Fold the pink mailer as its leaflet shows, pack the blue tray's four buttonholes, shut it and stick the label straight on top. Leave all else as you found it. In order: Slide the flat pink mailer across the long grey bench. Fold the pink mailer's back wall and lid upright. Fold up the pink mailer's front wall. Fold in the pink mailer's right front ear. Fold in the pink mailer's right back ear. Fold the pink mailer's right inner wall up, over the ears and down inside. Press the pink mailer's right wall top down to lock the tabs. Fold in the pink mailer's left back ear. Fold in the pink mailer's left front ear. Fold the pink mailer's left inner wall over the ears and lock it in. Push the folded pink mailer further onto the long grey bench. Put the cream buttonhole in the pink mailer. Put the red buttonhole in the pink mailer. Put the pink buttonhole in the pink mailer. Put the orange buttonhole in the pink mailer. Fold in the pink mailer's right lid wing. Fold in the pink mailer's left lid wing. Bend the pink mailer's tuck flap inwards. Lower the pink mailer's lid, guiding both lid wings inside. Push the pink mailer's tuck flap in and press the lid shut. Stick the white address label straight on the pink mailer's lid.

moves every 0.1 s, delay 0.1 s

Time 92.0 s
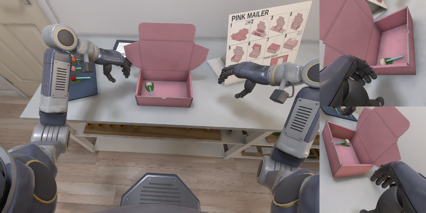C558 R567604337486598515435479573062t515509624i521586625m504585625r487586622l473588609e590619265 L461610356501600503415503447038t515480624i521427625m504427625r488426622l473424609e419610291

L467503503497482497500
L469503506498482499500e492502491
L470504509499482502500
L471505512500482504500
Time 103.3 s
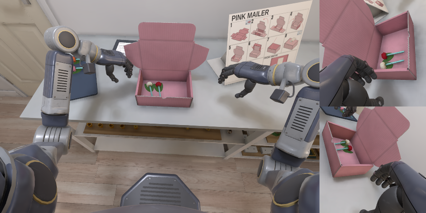C558 R567603337486598515435479573062t515509624i521586625m504585625r487586622l473588609e590619265 L463610356504600504415506447038t515480625i521427626m505427626r487426622l473425610e419611289

L464502507497482500500
L466503513498482501500
L469505518500482503500
L472505520501482504500
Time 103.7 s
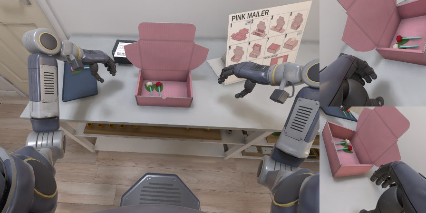C558 R567604337487598515435479573062t515509624i521586625m504585625r487586622l473588609e590619265 L447611360505600500432504426038t515480625i521427626m505427626r487426622l473425610e416611286

L473505521500483505500
L472505522500483505500
L473506522501483505500
L473506522501482504500
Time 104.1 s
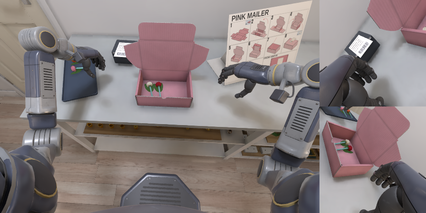C558 R567604337487598515435480573062t515509624i521586625m504585625r487586622l473588609e590619265 L434614370499600500454500411038t515480625i521427626m505427626r487426622l473425610e414609287

L473506522501482504500
L473505522501483505500
L473505522501483505500
L474505522501482505500
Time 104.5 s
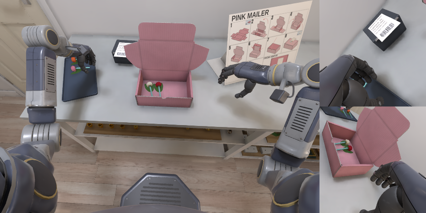C558 R567604337487598515435480573062t515509624i521586625m504585625r487586622l473588609e590619265 L422617380492600500480498402038t515480625i521427626m505427626r487426622l473425610e414607290

L474505522501482505500e498488511
L473506522501483504500
L473505522501483504500
L475505521501484504500
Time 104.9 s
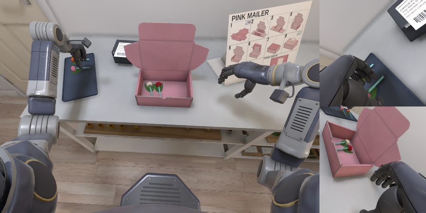C558 R567604337487598515435480573062t515509624i521586625m504585625r487586622l473588609e590619265 L409619390486599497506498400038t515480625i521427626m505427626r487426622l473425610e413602295

L480504517501486504500
L485503513501490503500
L492501507501495502500
hold
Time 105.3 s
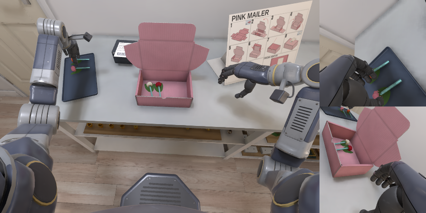C558 R567604337487598515435480573062t515509624i521586625m504585625r487586622l473588609e590619265 L400622397483598494527499404038t515480625i521427626m505427626r487426622l473425610e415596301

hold
hold
hold
hold
L501509499500499500500t500494500i500506500m499506500r500505500l500504500
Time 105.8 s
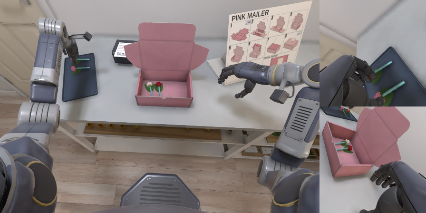C558 R567604337487598515435480573062t515509624i521586625m504585625r487586622l473588609e590619265 L399622398482598495528500404038t515480625i521427626m505427626r487426622l473425610e415596301

L501519498500498500500
L501524498t500494500i500506500m500506500r500505500l500504500
L501523499500499500500t500495500i500506500m500506500r500505500l500504500
L501520499t500495500i500506500m500506500r500505500l500505500
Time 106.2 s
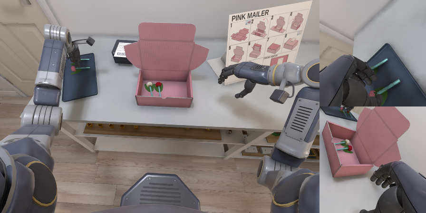C558 R567604337487598515435480573062t515509624i521586625m504585625r487586622l473588609e590619265 L399628398482598494530500405026t515474625i521433626m504433626r487431622l473429610e416598300

L500515499t500495500i500507500m500506500r500505500l500505500
L500509499t500496500i500507500m500506500r500505500l500505500
Lt500495500i500507500m500506500r500505500l500506500
Lt500495500i500507500m500506500r500505500l500506500
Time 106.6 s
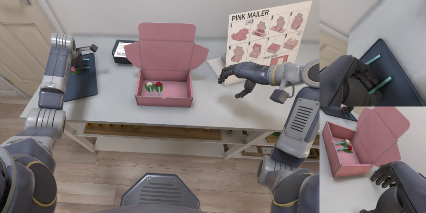C558 R567604337487598515435480573062t515509624i521586625m504585625r487586622l473588609e590619265 L399635398482598494530500405013t515468625i521441626m504440626r487437622l473435610e417600299

Lt500495500i500507499m500507499r500506500l500506500
Lt500498499i500503499m500501499r500509500l500509500
Lt500493497i499504498m500500499r500502499l500509500
Lt501488495i499506497r501502499
